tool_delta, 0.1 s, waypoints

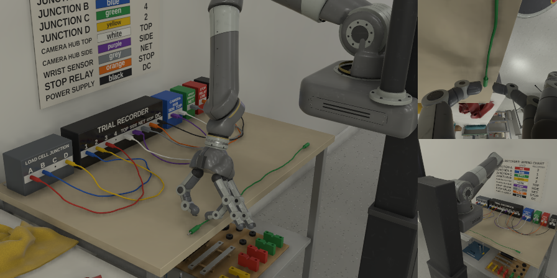R 2 728 1196, -18 91 -38, 85 -6 -53, 19, tips 0 -23 158, 30 123 158, 0 20 161, -30 125 157. Base. Camera 761, 1 40 92, 100 -3 0

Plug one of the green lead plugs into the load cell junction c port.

R507499521501500501499t500500500i500500499m500500500r500499501 B500500500
